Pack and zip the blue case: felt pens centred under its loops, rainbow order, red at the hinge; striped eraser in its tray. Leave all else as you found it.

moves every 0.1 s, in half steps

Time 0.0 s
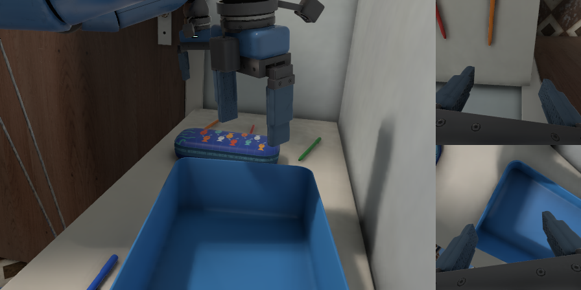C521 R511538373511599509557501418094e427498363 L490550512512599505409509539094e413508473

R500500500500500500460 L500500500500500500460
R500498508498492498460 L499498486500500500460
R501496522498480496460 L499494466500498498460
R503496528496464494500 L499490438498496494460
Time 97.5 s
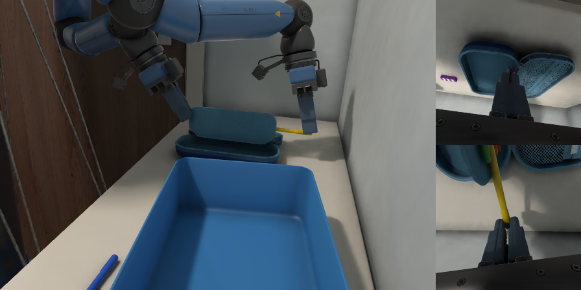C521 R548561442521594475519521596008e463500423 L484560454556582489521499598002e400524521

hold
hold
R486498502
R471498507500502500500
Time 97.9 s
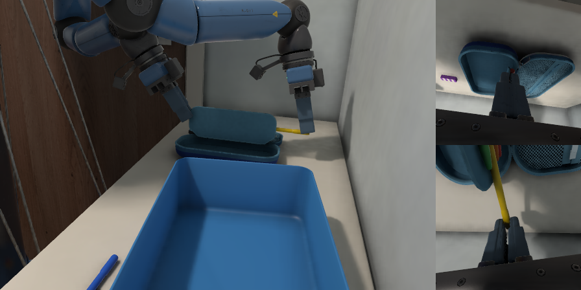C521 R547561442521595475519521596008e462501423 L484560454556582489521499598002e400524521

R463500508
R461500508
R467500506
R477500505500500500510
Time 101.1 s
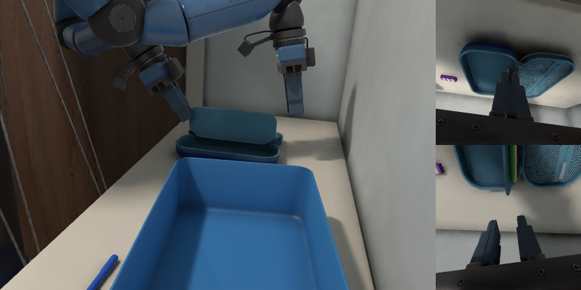C521 R540551442519597485508513599027e455508418 L485560454556582489521499598002e400524521

R454460422506464485500
R443462417502460486500
R437464414496456485500
R432468412491456487500
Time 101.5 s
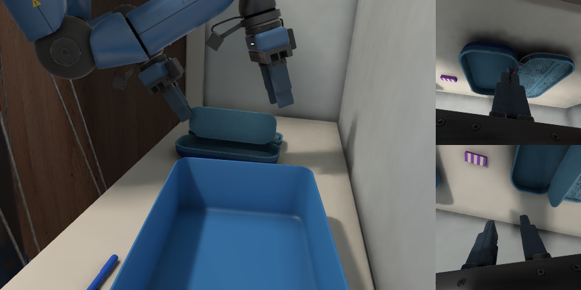C521 R528541422534594497476512596034e438520405 L484560454556582489521499598002e400524521

R428472411485456488500
R425478413481456490500
R421482413479458494500
R420488410476460497500
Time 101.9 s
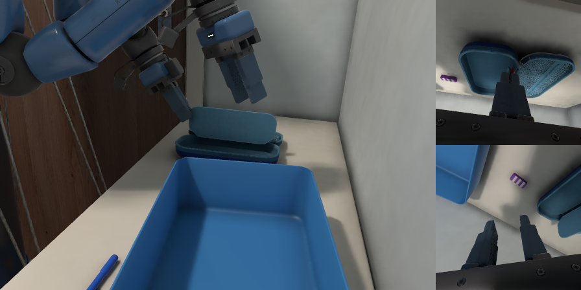C521 R511535403542591498448526581034e419525398 L484560454556582489521499598002e400524521

R420496410476460501500
R422506411477462503500
R422514411479464506500
R424524411485466508500
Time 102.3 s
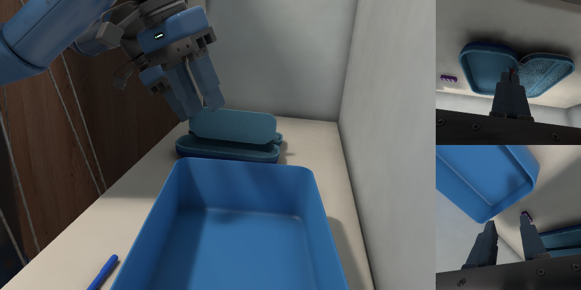C521 R494536383542591496426536557034e403526397 L484560454556582489521499598002e400524521

R426534411491468511500
R429544413497470512500
R433552416500472514500
R439562419504474515500
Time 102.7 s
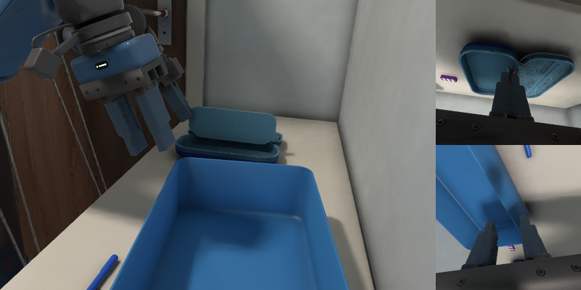C521 R478545364534594502412531537034e398526401 L484560454556582489521499598002e400524521

R446568425506474515500
R456568441508476515500
R471564454507482511500
R485556474503488506500
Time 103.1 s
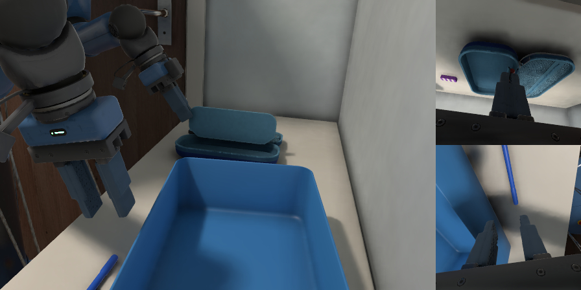C521 R469560350524596514405521522034e403526399 L484560454556582489521499598002e400524521

R495542489502494504500
R500522498
R500506500
hold
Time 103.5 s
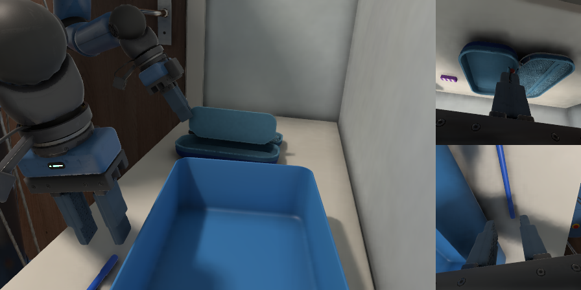C521 R468565349522596515404519520034e404526398 L484560454556582489521499598002e400524521

hold
R499516508500502500488
R498532516
R502538514500502500500
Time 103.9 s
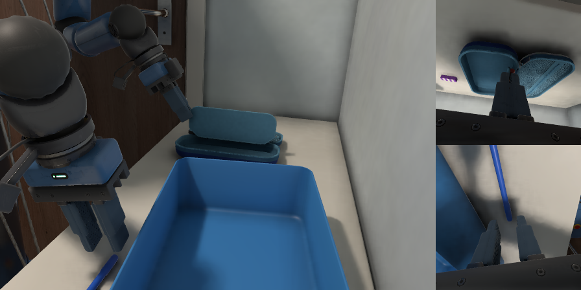C521 R468570351522596515404519521022e402526400 L484560454556582489521499598002e400524521

R507536509500502500493
R506530505
R504520502500500500481
R504510502
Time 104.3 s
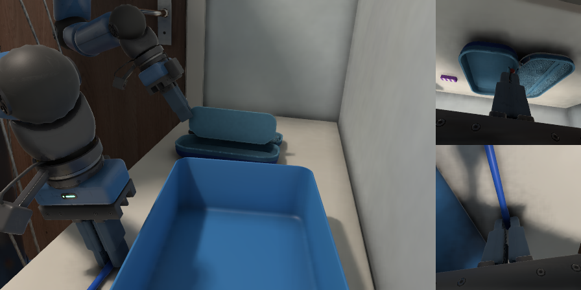C521 R470576352522596515404519521009e401526401 L484560454556582489521499598002e400524521

hold
hold
R500500500
R498480500
R498454500
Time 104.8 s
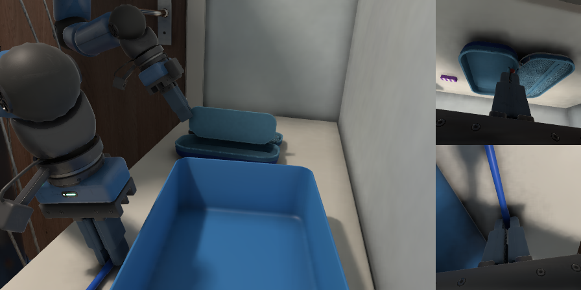C521 R470575352522596515404519521008e401526400 L484560454556582489521499598002e400524521

R503428508498506500500
R513412524498512498500
R529416548498522498500
R545428566498530496500
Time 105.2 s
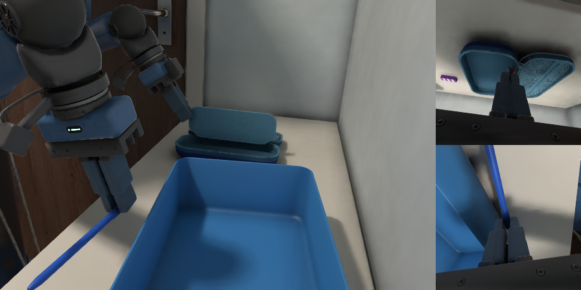C521 R473557357525596510407520530008e401526400 L484560454556582489521499598002e400524521

R558444577499532494500
R563456584501532494500
R569466584501534494500
R573476585503534494500
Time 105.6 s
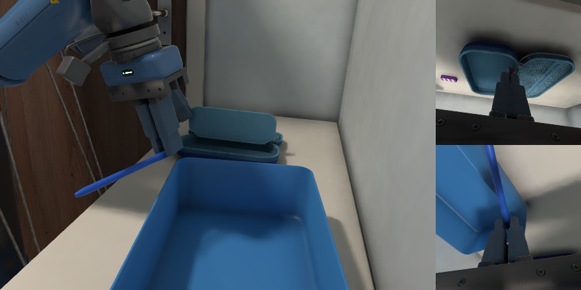C521 R484547373529596503417524550008e402526398 L484560454556582489521499598002e400524521

R575482585505534494500
R577488583507536495500
R581494582508536497500
R581498582508538499500
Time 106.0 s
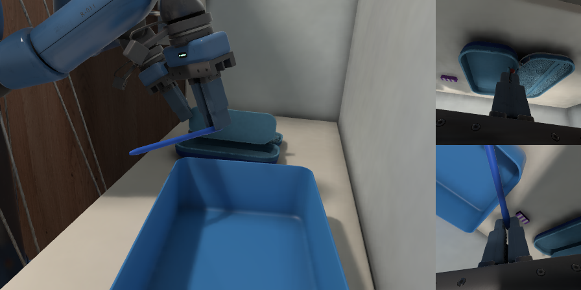C521 R501544391533594498434525571008e414526396 L484560454556582489521499598002e400524521

R581498582508540499500
R581500580508540499500
R580500580506540501500
R580500580506542503500
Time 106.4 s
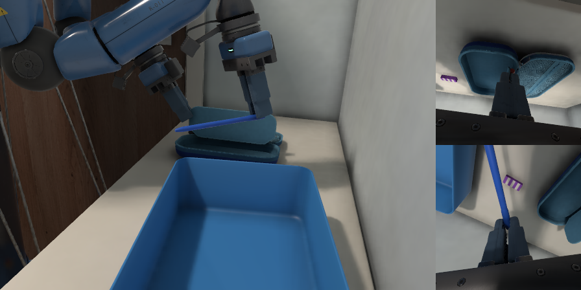C521 R521544412531595492462520591008e432522402 L484560454556582489521499598002e400524521

R580500578504544504500
R578500577504544504500
R576498575502542504500
R572500571500542504500
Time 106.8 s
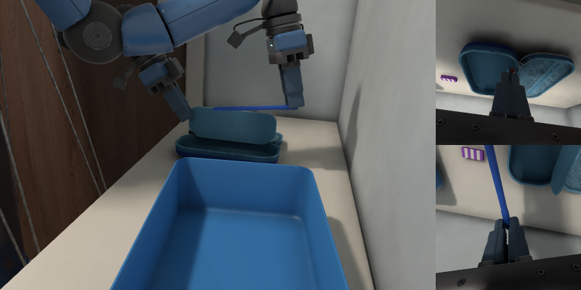C521 R539544429523596484494517598008e453511413 L484560454556582489521499598002e400524521

R563504564498536504500
R554508554498530504500
R543518543498526502500
R533530532498520502500
